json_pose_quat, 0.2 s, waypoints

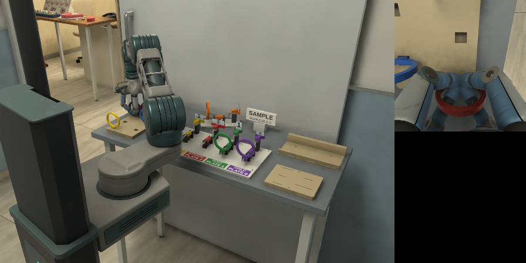R 467 430 37, 0 0 -100, 57 82 0, 3, tips 0 -12 155, 12 0 155, 0 11 155, -11 0 155. Base. Camera -460 -725 682, 68 58 -45, 65 -76 1
{"arm": {"position": [0.467, 0.430, 0.037], "rotation": [0.001, 0.301, 0.954, 0.000], "gripper": 0.003, "thumb": [0.000, -0.012, 0.155], "index": [0.012, 0.000, 0.155], "middle": [0.000, 0.011, 0.155], "ring": [-0.011, 0.000, 0.155]}, "base": [0.000, 0.000, 0.000]}

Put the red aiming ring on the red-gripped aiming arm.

{"arm": {"position": [0.467, 0.431, 0.042], "rotation": [0.001, 0.298, 0.954, -0.002], "gripper": 0.000, "thumb": [0.000, 0.007, 0.142], "index": [-0.019, 0.000, 0.131], "middle": [0.000, -0.021, 0.131], "ring": [0.021, 0.000, 0.131]}, "base": [-0.001, 0.000, 0.000]}
